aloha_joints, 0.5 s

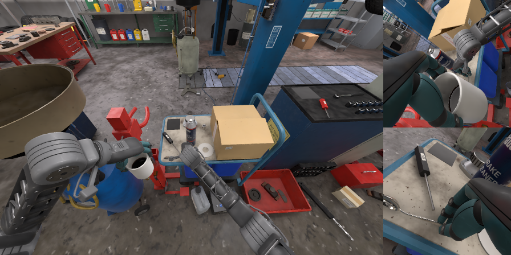R joints 34 0 -44 76 1 -71 46, 604 43 789, 0 9 -100, 100 2 0, 0, tips 15 38 125, 24 52 126, 6 53 126, -10 43 56. L joints 37 46 -18 135 63 -98 6, 434 190 1071, 12 12 -98, -69 72 0, 71, tips 15 -5 125, 24 -91 126, 6 -91 126, -10 -43 55. Torso joints 327. Base. Head 0 50. Camera 237 0 1487, 64 0 -77, 0 -100 0
[0.652, 0.797, -0.317, 2.360, 1.102, -1.715, 0.102, 0.74, 0.015, -0.005, 0.125, 0.024, -0.091, 0.126, 0.006, -0.091, 0.126, -0.010, -0.043, 0.055, 0.589, -0.007, -0.771, 1.328, 0.016, -1.231, 0.799, 0.00, 0.015, 0.038, 0.125, 0.024, 0.052, 0.126, 0.006, 0.053, 0.126, -0.010, 0.043, 0.056, 0.327, 0.000, 0.000, 0.000, 0.001, 0.872]

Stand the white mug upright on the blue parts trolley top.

[0.655, 0.796, -0.316, 2.359, 1.104, -1.717, 0.102, 0.59, 0.017, -0.036, 0.121, 0.023, -0.075, 0.125, 0.006, -0.076, 0.123, -0.010, -0.043, 0.055, 0.590, -0.007, -0.772, 1.327, 0.016, -1.231, 0.799, 0.26, 0.015, 0.027, 0.125, 0.023, 0.067, 0.126, 0.006, 0.067, 0.125, -0.010, 0.040, 0.064, 0.327, 0.000, 0.000, 0.000, 0.003, 0.873]
